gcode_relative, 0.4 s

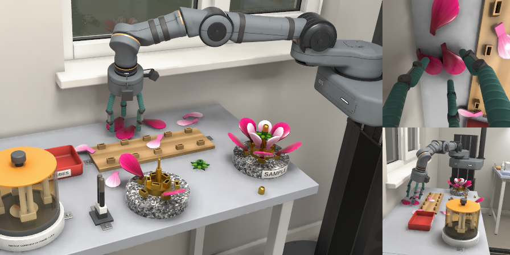R 720 -163 39, -4 -25 -97, -82 56 -11, 77. Base. Camera 950 1155 746, -28 -84 -47, -96 28 7

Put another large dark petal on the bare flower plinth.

G91 G1 X-0.8 Y-3.5 Z-16.7
